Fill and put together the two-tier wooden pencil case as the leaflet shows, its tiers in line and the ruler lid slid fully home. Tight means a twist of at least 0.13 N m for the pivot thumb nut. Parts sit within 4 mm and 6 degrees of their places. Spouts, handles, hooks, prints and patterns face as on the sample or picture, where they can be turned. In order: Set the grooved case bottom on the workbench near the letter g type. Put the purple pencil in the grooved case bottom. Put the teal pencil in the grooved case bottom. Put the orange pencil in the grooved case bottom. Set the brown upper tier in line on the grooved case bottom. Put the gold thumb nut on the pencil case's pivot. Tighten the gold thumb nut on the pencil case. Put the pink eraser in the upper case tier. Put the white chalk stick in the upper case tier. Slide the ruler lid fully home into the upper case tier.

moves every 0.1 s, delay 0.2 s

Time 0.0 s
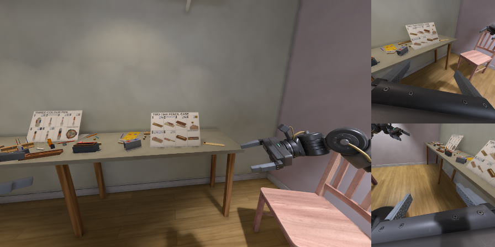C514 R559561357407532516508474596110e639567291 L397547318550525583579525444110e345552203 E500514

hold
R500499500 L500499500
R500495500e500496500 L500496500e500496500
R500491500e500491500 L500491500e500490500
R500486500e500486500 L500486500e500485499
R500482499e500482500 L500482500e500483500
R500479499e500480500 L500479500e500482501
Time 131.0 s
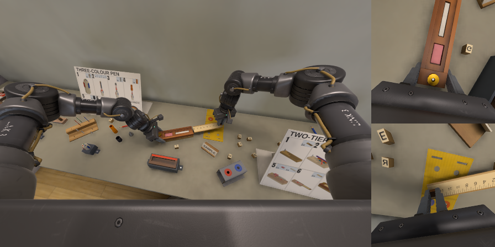C554 R553652359501600501402501479013e596556325 L468660340543590509521500402056e388564316 E500554

R498501499504501501500
R497501499
R496501499
R497501500
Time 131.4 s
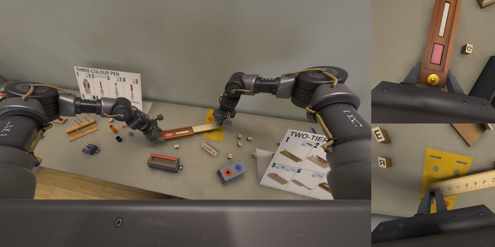C554 R552652358500600505402501480013e597557324 L467660340543590509521500402056e388564316 E500554

R499502500
R499502500
R498502500
R497501499
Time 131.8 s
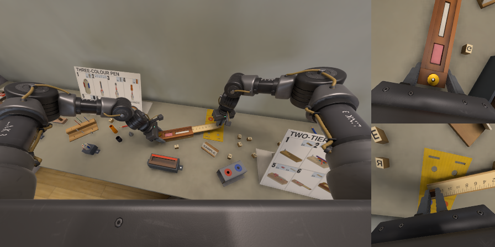C554 R552653358499600505402500479013e597557324 L467660340543590509521500402056e388564316 E500554

R495500499
R493499499
R491499499
hold
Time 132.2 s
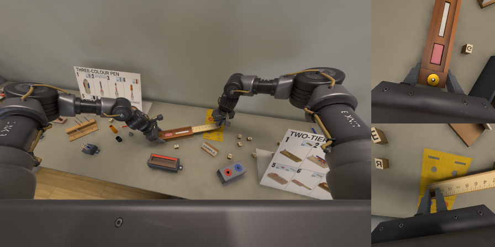C554 R551653358500600505402501480013e596558324 L467660340543590509521500402056e388564316 E500554

R493500499
hold
hold
hold
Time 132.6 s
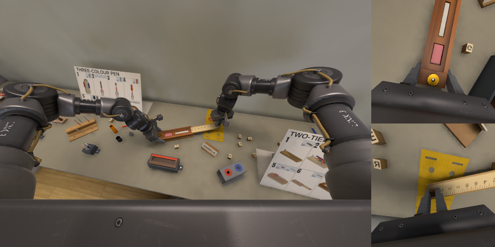C554 R550653358501600505402501480013e595558325 L467660340543590509521500402056e388564315 E500554

R495500500
R492500499500499501500
R487501498
R482501497
R476501496
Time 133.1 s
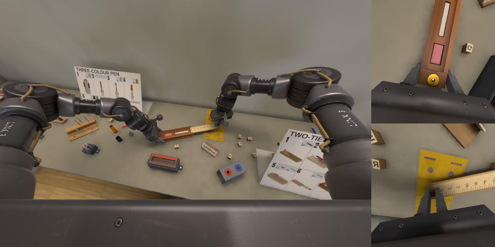C554 R548653358500600505402501479013e594558325 L467660340543590509521500402056e388564315 E500554

R470501495499500501500e479500505
R465501493e474500506
R462500492
R461501492
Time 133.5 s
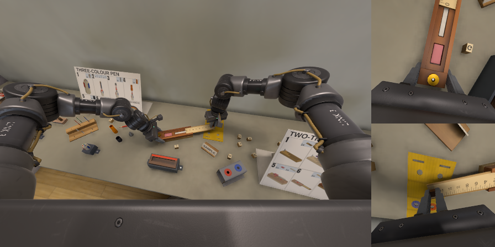C554 R538654356501600504402501479013e586559327 L467660340543590509521500402056e388564315 E500554

R460501491
R458501491
R457501491
R460501492
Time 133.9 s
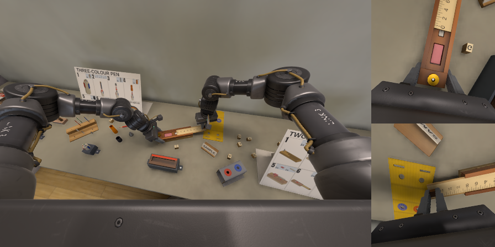C554 R525654353501600504402502479013e574560329 L466660340542590509521500402056e387564315 E500554

R463501492
R470501493
R475501495e480500500
R481501496
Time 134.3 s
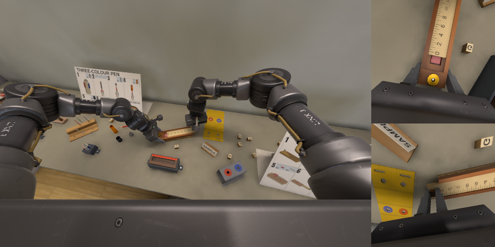C554 R513653350501600504402502479013e566561329 L467660340543590509521500402056e388564315 E500554

R485501497
R488501498
R491501498
hold
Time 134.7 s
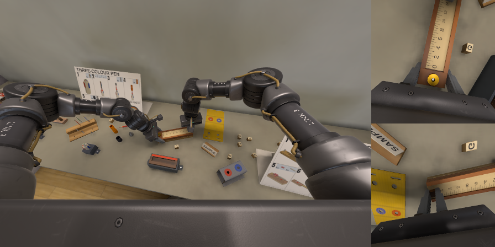C554 R507653349501600504402501479013e560561329 L467660340543590509521500402056e388564315 E500554

hold
R495501499
R498501499500499501510
R498501500500499501503
hold
